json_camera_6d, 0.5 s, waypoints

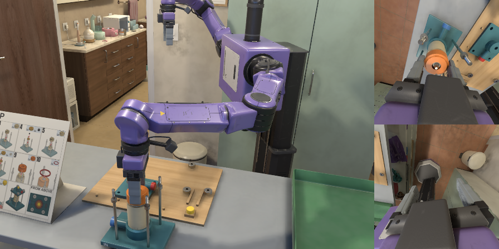R -86 -379 1515, -3 91 41, -17 -41 90, 94. L -129 176 881, -3 91 41, 4 -41 91, 56. Base. Camera 676, 3 -91 -41
{"right": {"position": [-0.086, -0.379, 1.515], "rotation": [-0.984, 0.049, -0.170, -0.175, -0.407, 0.896], "gripper": 0.094}, "left": {"position": [-0.129, 0.176, 0.881], "rotation": [-0.999, -0.040, 0.025, 0.039, -0.406, 0.913], "gripper": 0.056}, "base": [0.000, 0.000, 0.000]}

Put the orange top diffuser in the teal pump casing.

{"right": {"position": [-0.086, -0.379, 1.515], "rotation": [-0.984, 0.049, -0.170, -0.175, -0.407, 0.896], "gripper": 0.094}, "left": {"position": [-0.130, 0.182, 0.884], "rotation": [-0.999, -0.041, 0.024, 0.038, -0.406, 0.913], "gripper": 0.050}, "base": [0.000, 0.000, 0.000]}
